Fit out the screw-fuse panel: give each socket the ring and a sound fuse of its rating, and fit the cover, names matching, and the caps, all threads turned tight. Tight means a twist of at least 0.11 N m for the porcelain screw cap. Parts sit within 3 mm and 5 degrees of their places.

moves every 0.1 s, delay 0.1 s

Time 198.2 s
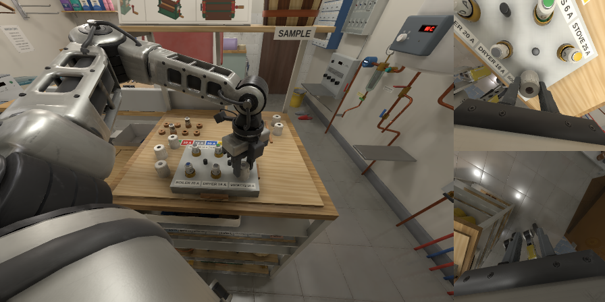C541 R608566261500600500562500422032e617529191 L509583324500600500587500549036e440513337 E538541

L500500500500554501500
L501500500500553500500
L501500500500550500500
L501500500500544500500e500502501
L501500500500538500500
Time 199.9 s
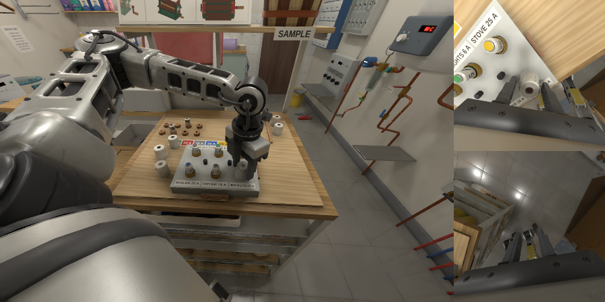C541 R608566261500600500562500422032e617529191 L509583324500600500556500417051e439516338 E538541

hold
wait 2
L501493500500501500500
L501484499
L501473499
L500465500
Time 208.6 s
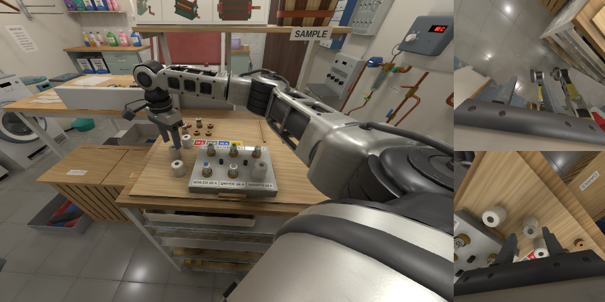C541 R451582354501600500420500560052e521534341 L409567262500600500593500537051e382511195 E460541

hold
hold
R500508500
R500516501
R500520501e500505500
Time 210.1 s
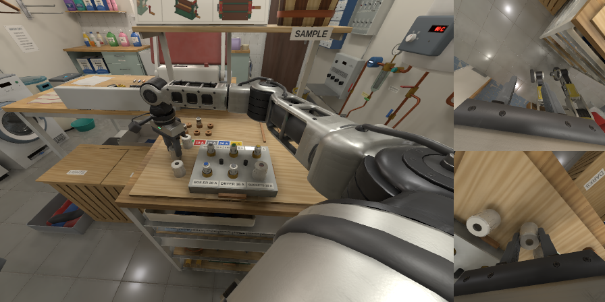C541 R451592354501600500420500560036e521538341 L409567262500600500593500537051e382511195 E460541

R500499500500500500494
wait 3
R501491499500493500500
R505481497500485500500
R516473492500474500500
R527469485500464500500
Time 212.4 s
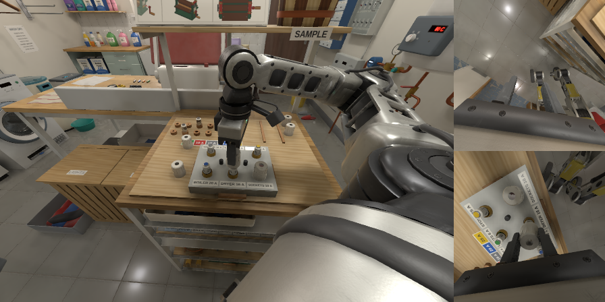C541 R502571326500600500473500404036e572531335 L409567262500600500593500537051e382511195 E460541

hold
R500508500
R500515500
R500519500
R501519500
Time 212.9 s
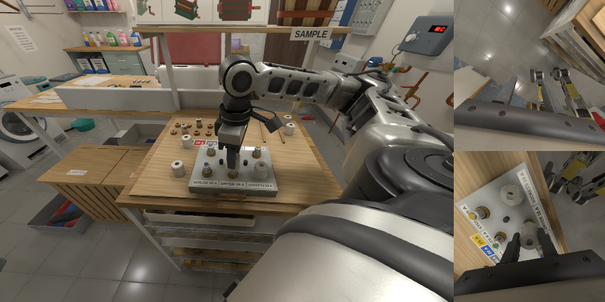C541 R502575326500600500473500404036e573532335 L409567262500600500593500537051e382511195 E460541

R500514500
R500507500
hold
hold
R499501500500524500500
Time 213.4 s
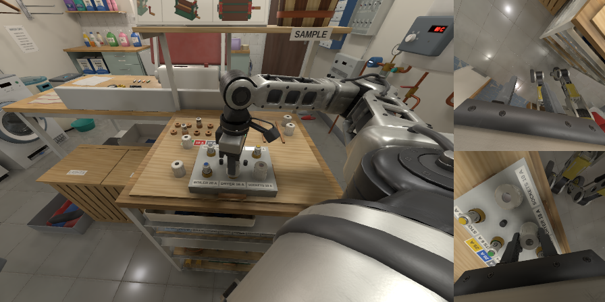C541 R502580326500600500473500404036e574534334 L409567262500600500593500537051e382511195 E460541

R499501500500547500500e499496501
R499501500500555500500
R499501501500556500500
R499501501500556500500
R499501501500557500500
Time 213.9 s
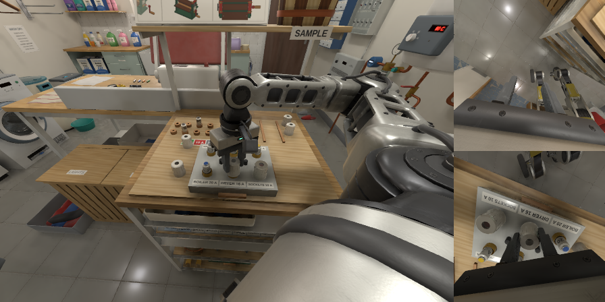C541 R502580326500600500409500459036e574533335 L409566262500600500593500537051e382511195 E460541

R500501501500557500500
R500501501500556500500
R500501501500556500500
R500501501500556500500e501498500
R500501501500556500500
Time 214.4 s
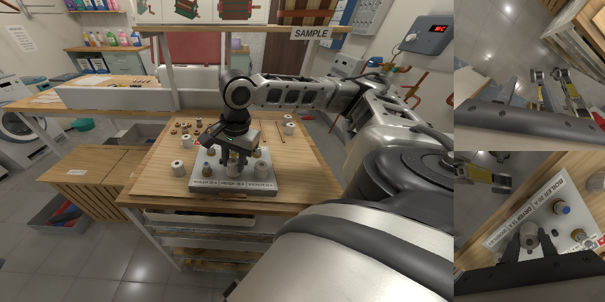C541 R502580326500600500421500561036e573534335 L409567262500600500593500537051e382511195 E460541

R500501501500556500500
R500501501500556500500
R500501501500556500500
R500501500500556500500
R500501500500556500500e502497500
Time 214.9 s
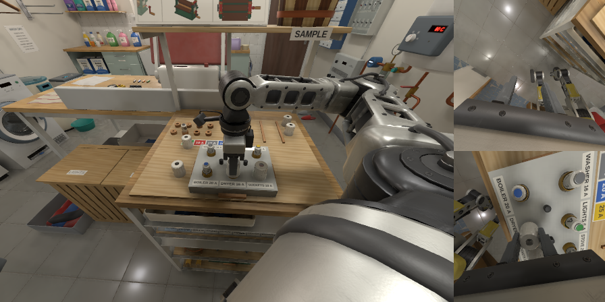C541 R502581326500600500505500600036e573534335 L409567262500600500593500537051e382511195 E460541

R500501500500556500500
R500501500500556500500
R500501500500556500500
R500501500500556500500
R500501500500555500500
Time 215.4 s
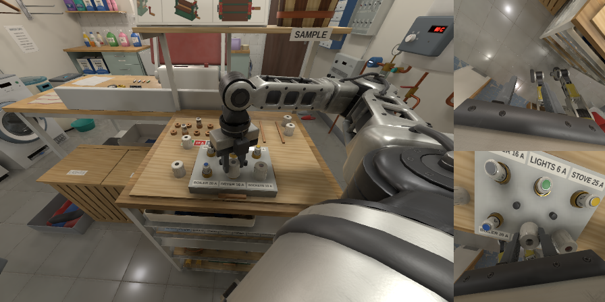C541 R502581326500600500594500534036e573534335 L409567262500600500593500537051e382511195 E460541

R500501500500555500500
R500501500500556500500e502497500
R500501500500556500500
R500501500500556500500
R500501500500552500500
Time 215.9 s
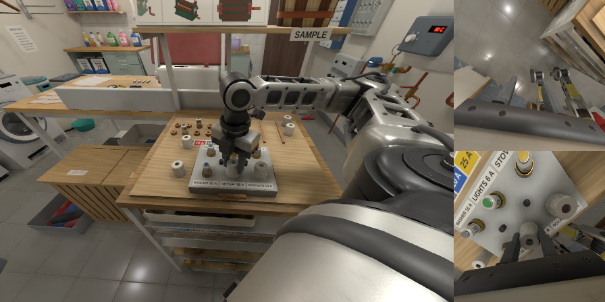C541 R502581326500600500575500434036e574533334 L409567262500600500593500537051e382511195 E460541

R499501500500532500500
R499501500500511500500
hold
hold
R500500500500500500500
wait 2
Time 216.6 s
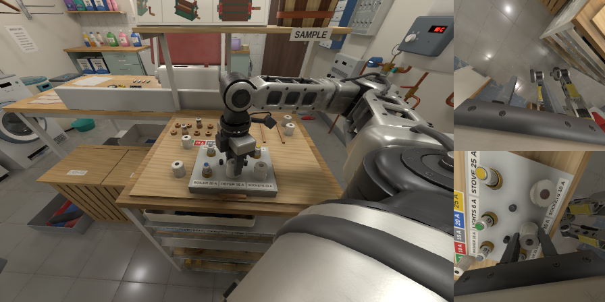C541 R503581326500600500543500410036e574534334 L409567262500600500593500537051e382511195 E460541

hold
R500500500500500500512
hold
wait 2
R500500500500498500500
R499500500500479500500
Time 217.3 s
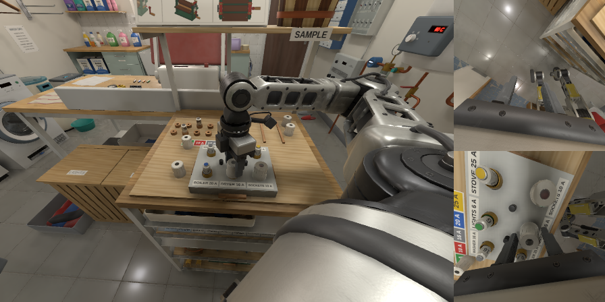C541 R503581326500600500543500410048e574534334 L409567262500600500593500537051e382511195 E460541

R499501500500456500500
R500501500500445500500
R500500500500443500500
R500500500500442500500
R500500500500442500500
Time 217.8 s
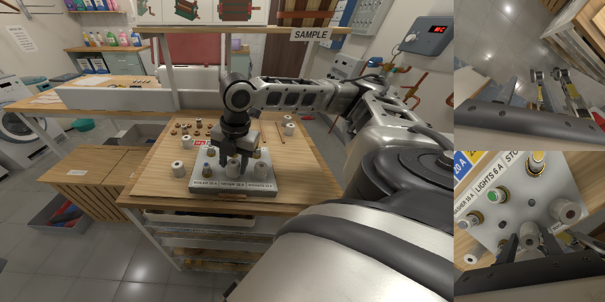C541 R502582326500600500590500456048e574534334 L409567262500600500593500537051e382511195 E460541

R500500500500442500500e502498500
R500500500500442500500
R500500500500443500500
R500500500500443500500
R500500500500442500500
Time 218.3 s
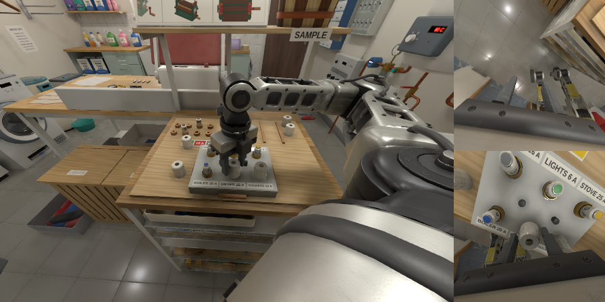C541 R502582326500600500573500569048e574535334 L409568262500600500593500537051e382511195 E460541

R500500500500442500500
R500500500500442500500e501498500
R500500500500442500500
R500500500500442500500
R500501500500442500500
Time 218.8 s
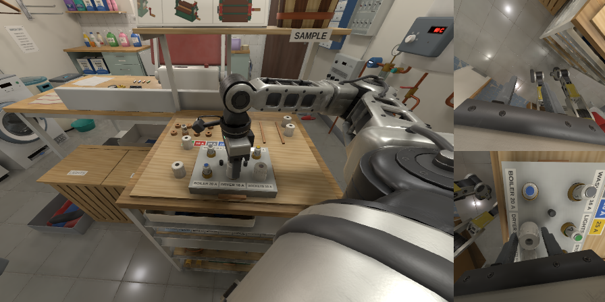C541 R502582326500600500471500596048e574535334 L409568262500600500593500537051e382511195 E460541

R500500500500442500500
R500500500501442500500
R500500500501442500500e500496501
R500500500500443500500
R500499500500443500500
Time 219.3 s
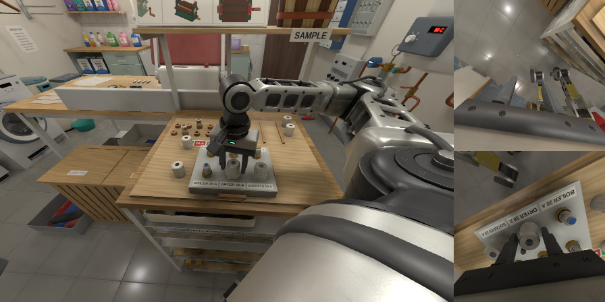C541 R502582326500600500401500516048e573534335 L409567262500600500593500537051e382511195 E460541

R500500500500442500500
R500501500500442500500
R500500500500442500500
R500500500500442500500
R500500500500444500482e499497500
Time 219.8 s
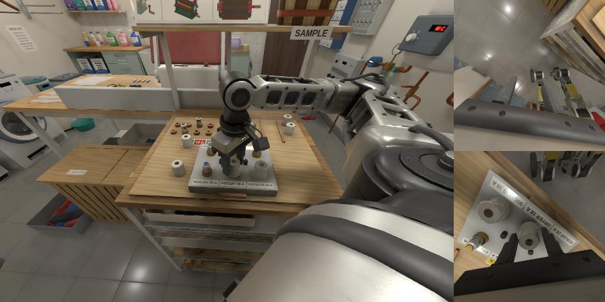C541 R502581326500600500441500419048e573534334 L409566262500600500593500537051e382511195 E460541

R500500500500462500500
R500500500500485500500
hold
R500500500500502500500
R500500500500520500500
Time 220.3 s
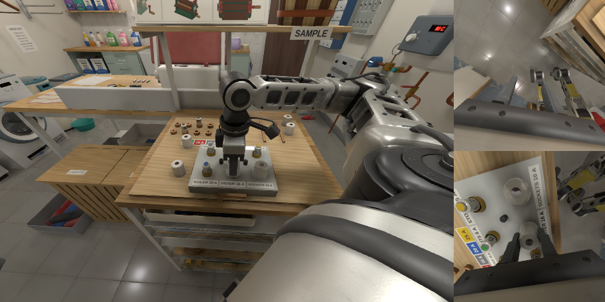C541 R502581326500600500494500400036e573534334 L409567262500600500593500537051e382511195 E460541

R500500500500543500500
R500500500500555500500
R500500500500558500500
R500500500500558500500
R500500500500558500500
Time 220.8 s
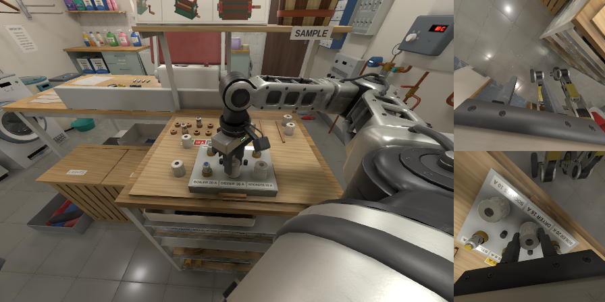C541 R502581326500600500426500433036e573534334 L409567262500600500593500537051e382511195 E460541

R500500500500558500500e499496500
R500500500500558500500
R500500500500558500500
R500500500500558500500
R500500500500558500500
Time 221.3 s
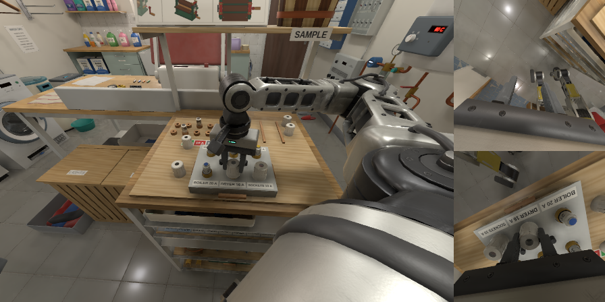C541 R502582326500600500403500526036e573534334 L409567262500600500593500537051e382511195 E460541

R500500500500558500500
R500500500500558500500
R500500500500558500500
R500500500500558500500e500497500
R500500500500557500500
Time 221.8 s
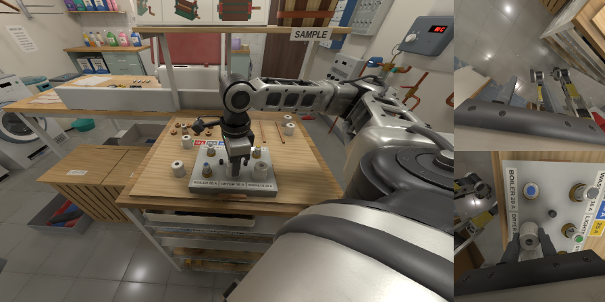C541 R502582326500600500491500600036e574535334 L409567262500600500593500537051e382511195 E460541

R500500500500558500500
R500500500500558500500
R500500500500558500500
R500500500500558500500
R500500500500558500500
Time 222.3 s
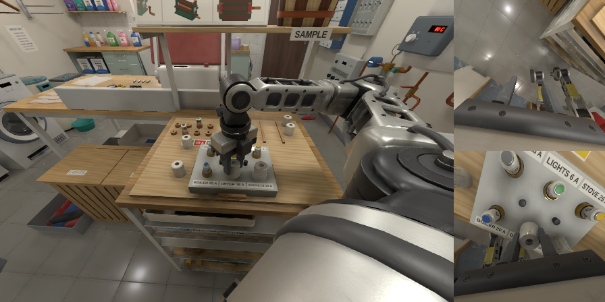C541 R502582326500600500585500553036e574535334 L409567262500600500593500537051e382511195 E460541

R500500500500558500500e501498500
R500500500500558500500
R500500500500558500500
R500500500500557500500
R500500500500556500500
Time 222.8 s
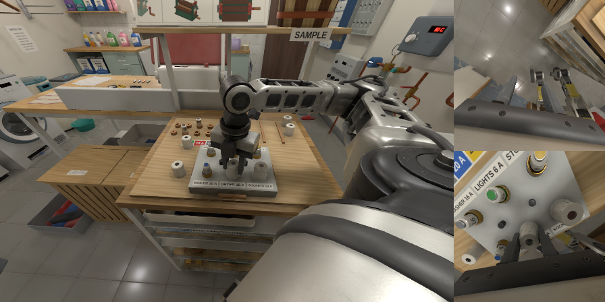C541 R502583326500600500585500447036e574535334 L409567262500600500593500537051e382511195 E460541

R500500500500538500500e501498500
R500500500500515500500
hold
hold
R500500500500500500512
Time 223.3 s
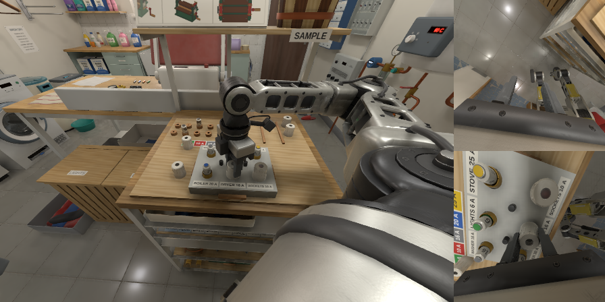C541 R502583326500600500544500410036e574535334 L409568262500600500593500537051e382511195 E460541

hold
hold
hold
R500500500500498500500
R500500500500480500500
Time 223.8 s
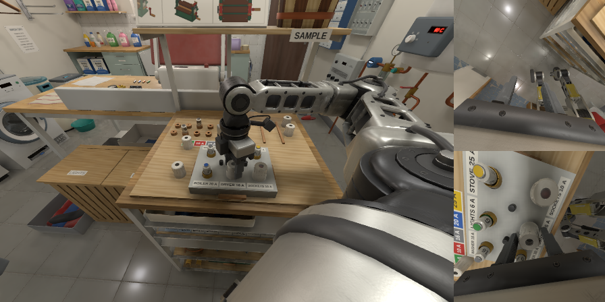C541 R502583326500600500544500410048e574535334 L409568262500600500593500537051e382511195 E460541

R500500500500457500500
R500500500500445500500
R500500500500443500500
R500500500500442500500
R500500500500442500500e502498500
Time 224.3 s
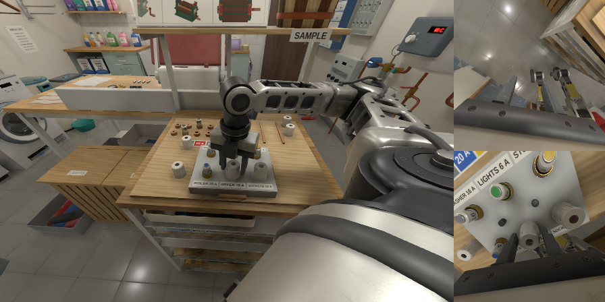C541 R502583326500600500594500465048e574536334 L409568262500600500593500537051e382511195 E460541

R500500500500442500500
R500499500500442500500
R500500500500442500500
R500500500500443500500
R500500500500443500500e500497501
